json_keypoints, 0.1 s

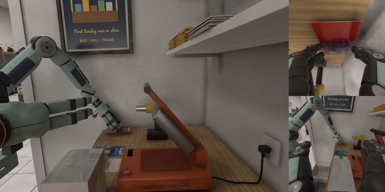R 538 -72 330, -7 100 -7, 100 7 -1, 152, tips 0 -92 177, 15 90 178, -15 90 178. L 591 600 47, 61 4 -79, -6 100 0, 85, tips 0 56 177, 15 -51 178, -15 -52 178. Camera 772 -489 427, 0 98 -17, 100 -1 -4
{"right": {"points": [545.8, -191.8, 338.7, 451.8, -78.2, 330.8, 623.7, -66.6, 329.7], "thumb": [0.0, -91.8, 176.7], "index": [15.2, 90.1, 178.2], "middle": [-15.2, 90.1, 178.2]}, "left": {"points": [518.2, 595.9, 142.6, 588.1, 652.4, 47.4, 594.2, 547.7, 47.4], "thumb": [0.0, 55.5, 176.5], "index": [15.2, -51.3, 178.1], "middle": [-15.2, -52.5, 178.1]}}

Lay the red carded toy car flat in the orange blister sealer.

{"right": {"points": [545.7, -192.3, 338.7, 451.7, -78.6, 330.9, 623.6, -67.1, 329.8]}, "left": {"points": [529.8, 568.8, 173.3, 600.2, 617.9, 78.0, 605.3, 527.9, 78.1], "thumb": [0.0, 40.8, 175.5], "index": [15.2, -38.7, 176.9], "middle": [-15.2, -39.7, 176.9]}}
